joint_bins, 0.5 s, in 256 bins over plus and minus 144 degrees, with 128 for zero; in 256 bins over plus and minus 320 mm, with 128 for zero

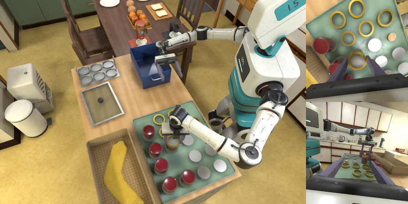R joints 68 29 -74 58 -23 82 -95, 501 -13 185, -33 94 -8, 94 33 0, 104. L joints 87 62 -83 94 -91 94 -51, 479 360 97, 0 0 -100, -99 -11 0, 73. Torso joints 387. Base. Camera 553 795 1068, 4 -57 -82, -100 -8 0

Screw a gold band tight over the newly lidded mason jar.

128 128 128 128 128 128 128 207 127 128 129 128 128 128 77 133 128 128 128 128
